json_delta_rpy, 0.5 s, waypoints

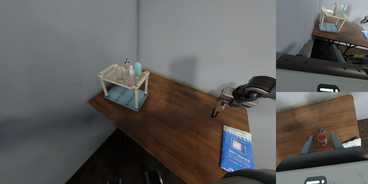R 350 -546 120, 35 -36 -87, -72 -70 0, 51. L 324 447 262, 62 -69 -38, -74 -67 0, 60. Base. Head -11 43. Camera 121 -16 505, 71 -14 -69, -19 -98 0

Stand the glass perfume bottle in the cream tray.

{"right": {"position": {"x": 2.8, "y": -3.1, "z": -45.7}, "rotation": {"roll": 0.0, "pitch": 0.0, "yaw": -0.5}, "grip": 0.40}, "left": {"position": {"x": 0.7, "y": -0.3, "z": -0.3}, "rotation": {"roll": 0.0, "pitch": -0.6, "yaw": 0.3}}, "head": {"pan": 0.1, "tilt": 0.0}}
